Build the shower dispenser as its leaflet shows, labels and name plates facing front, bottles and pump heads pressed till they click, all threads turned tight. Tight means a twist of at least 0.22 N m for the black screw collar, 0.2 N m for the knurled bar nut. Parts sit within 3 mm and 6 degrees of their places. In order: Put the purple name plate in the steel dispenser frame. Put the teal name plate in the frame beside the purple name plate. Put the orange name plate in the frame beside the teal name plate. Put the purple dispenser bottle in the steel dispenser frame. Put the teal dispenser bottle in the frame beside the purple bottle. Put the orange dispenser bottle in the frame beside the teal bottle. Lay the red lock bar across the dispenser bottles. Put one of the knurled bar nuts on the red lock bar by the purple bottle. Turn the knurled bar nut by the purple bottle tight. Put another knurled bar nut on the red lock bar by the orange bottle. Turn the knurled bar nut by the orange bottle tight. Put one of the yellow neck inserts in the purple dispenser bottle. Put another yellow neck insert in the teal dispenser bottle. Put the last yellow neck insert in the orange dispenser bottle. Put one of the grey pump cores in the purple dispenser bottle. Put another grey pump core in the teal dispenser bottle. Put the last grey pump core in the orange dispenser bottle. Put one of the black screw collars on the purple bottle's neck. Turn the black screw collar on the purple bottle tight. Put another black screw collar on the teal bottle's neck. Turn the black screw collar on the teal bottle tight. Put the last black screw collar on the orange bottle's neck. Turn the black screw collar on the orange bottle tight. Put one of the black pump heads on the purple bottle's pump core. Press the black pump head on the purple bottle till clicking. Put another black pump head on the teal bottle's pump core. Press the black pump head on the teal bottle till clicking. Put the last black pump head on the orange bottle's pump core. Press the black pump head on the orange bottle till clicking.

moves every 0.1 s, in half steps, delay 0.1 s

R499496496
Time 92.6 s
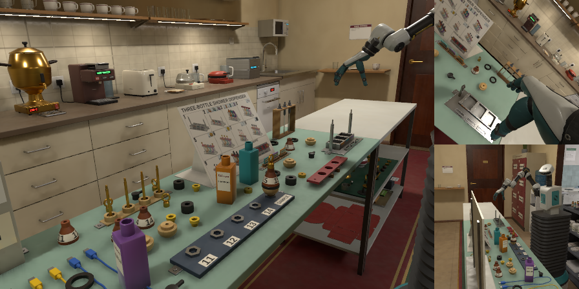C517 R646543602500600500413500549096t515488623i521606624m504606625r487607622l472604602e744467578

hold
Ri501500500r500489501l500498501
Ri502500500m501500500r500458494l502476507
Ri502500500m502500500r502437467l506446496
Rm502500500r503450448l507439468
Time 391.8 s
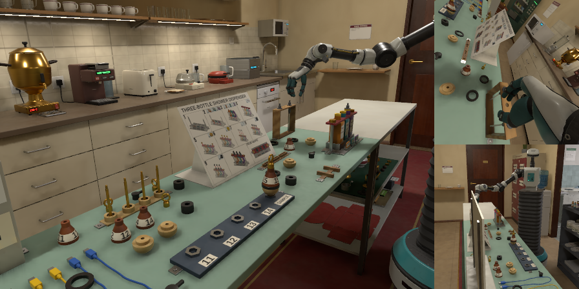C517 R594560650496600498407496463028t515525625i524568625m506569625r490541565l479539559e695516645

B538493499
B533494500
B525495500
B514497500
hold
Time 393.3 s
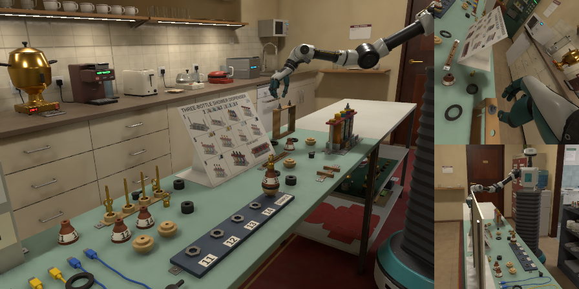C517 R578560647496600499407496463028t515525625i524568625m506569625r490541565l479539559e680516642

hold
hold
hold
hold
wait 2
R506496499
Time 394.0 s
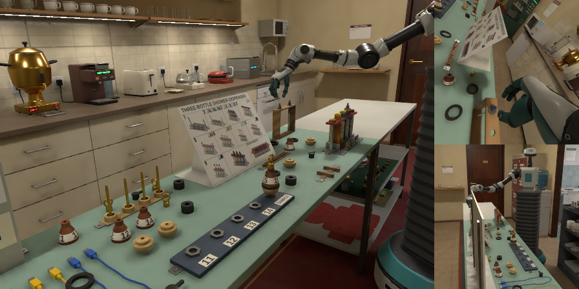C517 R578560647496600499407496463028t515525625i524568625m506569625r490541565l479539559e680516642

hold
hold
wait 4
R503512495
R503528493
R503544495
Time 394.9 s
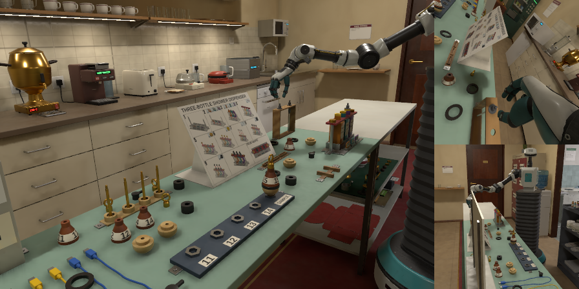C517 R578563646496600498407496463028t515525625i524568625m506569625r490541565l479539559e680517642

R504546497
R504540499
R504528497
R504512499
hold
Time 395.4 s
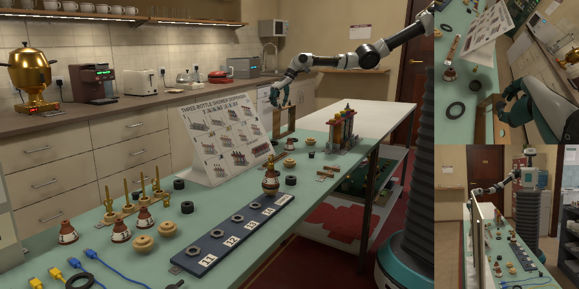C517 R578572646496600498407496463028t515525625i524568625m506569625r490541565l479539559e679516639

hold
hold
Rt500506500i500496500m500495500
hold
Rt500506500i500496500m500495500
Rt500505500i500496500m500495500
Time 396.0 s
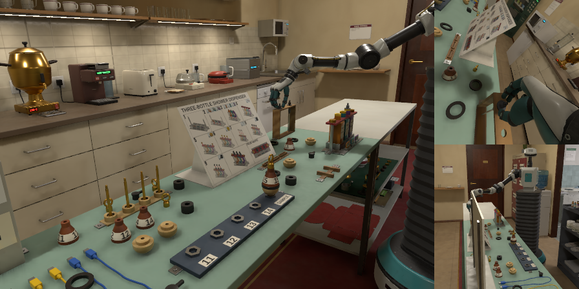C517 R578573646496600499407496463018t515531625i524565625m506564625r490541565l479539559e679516639

Rt500505500i500496500m500495500
Rt500505500i500496500m500495500
Rt500505500i500495500m500495500
Rt500500499i500495500m500495500
Rt500500499i500495500m500499499
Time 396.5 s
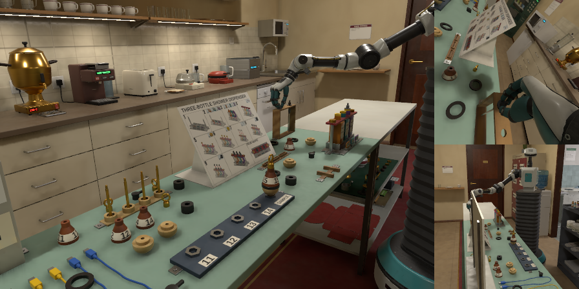C517 R578572646496600499407496463008t515535625i524558626m506557626r490541565l479539559e679516639

Rt500506499i500499500m500498499
Rt501512497i499499499m500497498r500500499l500500499
Rt501516496i499497498m500495498r500500497l501500497
R504492497t501511497
R504474497r500500497l501501497
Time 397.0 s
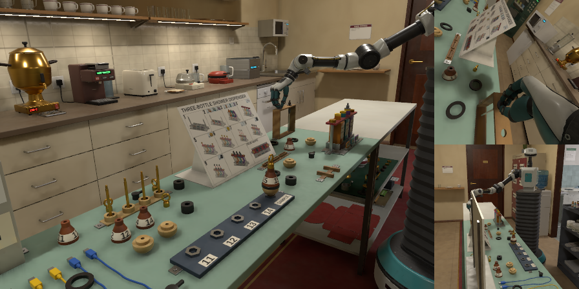C517 R578572646496600499407496463005t515537625i524558625m507557625r490541563l479539558e679516639

R504448497r500500497l501500497
R504420497l500500498
R504400497t501511496r500500497l500500498
R504384499i499495498l500500498
R504378499t501512496m499494497r500501497l500501498
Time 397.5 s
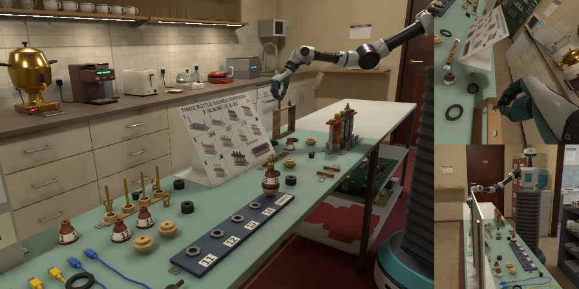C517 R578557646496600499407496463005t515537625i524558625m507557625r490540559l479539554e680515644

R504372497i498494498l500501498
R509378494500496498500t501513496m499493497
R533400478500486500500r499501499l500501499
R565426461500474500500
R591462447500468500500i499493498r500501499l500501499
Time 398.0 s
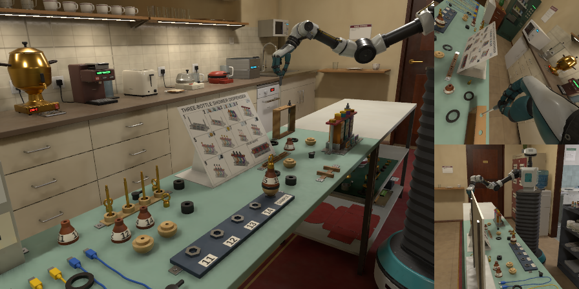C517 R583528643495600499410495456005t515537624i523559625m506556625r490542556l478541551e680511649

R602480439498464498500
R605492434498460498500
R606494432500458498500
R606494432500458498500
R604494432498460498500
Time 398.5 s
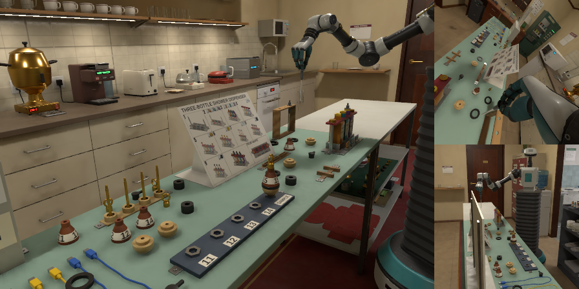C517 R606525629496600498427496432005t515537625i524558625m506556625r490542556l478541551e694513667

R606492432498458498500
R606492432498460498500
R603492435497462496500
R599496435497464496500
R582510446498470498500
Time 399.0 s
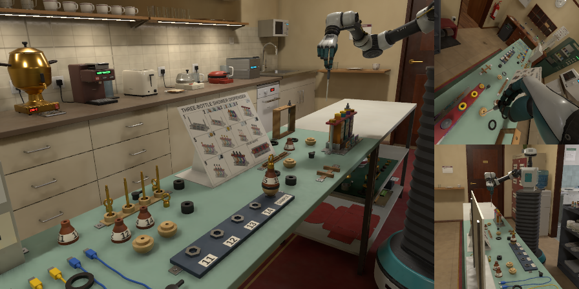C517 R631524614497600497454496412005t515537625i524558625m506556625r490542556l478541551e704502681

R564524455498476498500
R536534472498484498500
R514534486500490498500
R501524496500496500500
hold
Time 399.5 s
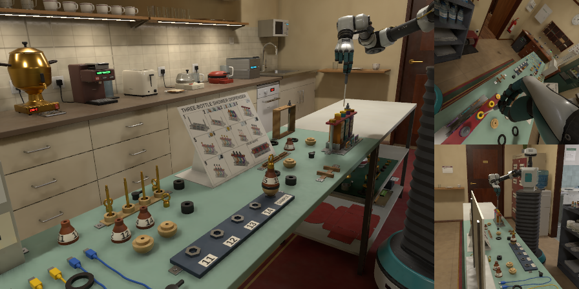C517 R643531607499600496468496405005t515537625i524558625m506556625r490542556l478541551e707503683

hold
hold
hold
hold
R497498494
R495498495
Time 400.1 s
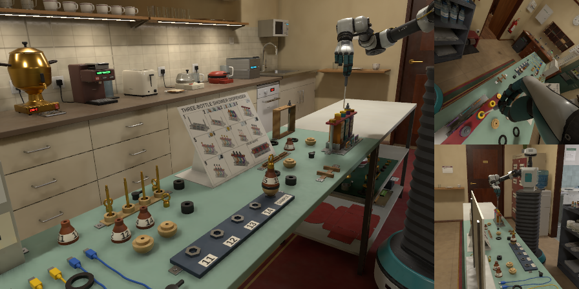C517 R642531607498600496468496405005t515537625i524558625m506556625r490542556l478541551e707504683

R497498494t500513496m500494498r499501500
hold
hold
hold
hold
hold
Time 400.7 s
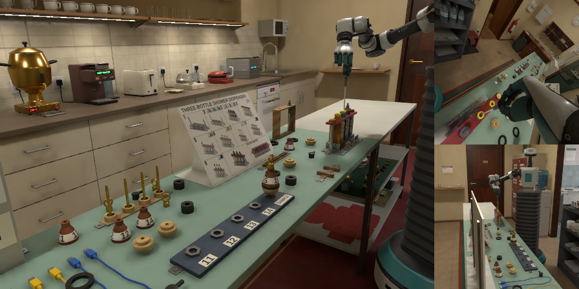C517 R642531606498600496468495405005t515537625i524558625m506557626r490543556l478542551e707505682

R497504496
R495510497
R497512496
R499512496
R499512496
R500510498
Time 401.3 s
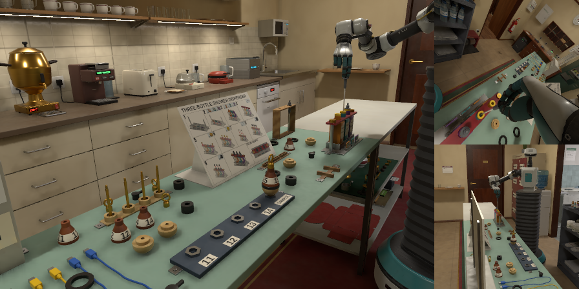C517 R641534606499600496468495405005t515537625i524558625m506557626r490543556l478542551e707510679

R500506498
hold
hold
hold
R502516498
